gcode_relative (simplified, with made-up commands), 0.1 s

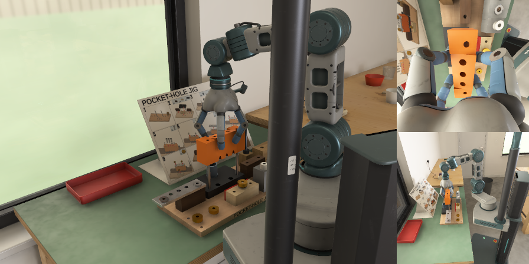R 427 84 166, -1 0 -100, -93 38 1, 62, tips 0 -41 156, 40 0 157, 0 40 157, -41 0 157. Base. Camera -545 454 609, 89 -27 -37, -31 -95 -4

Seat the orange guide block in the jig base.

G91 G1 X-0.5 Y0.1 Z-10.7 A0.0 B0.0 C0.0 S47.1
M100 (middle) -1.0 -0.4 -0.3
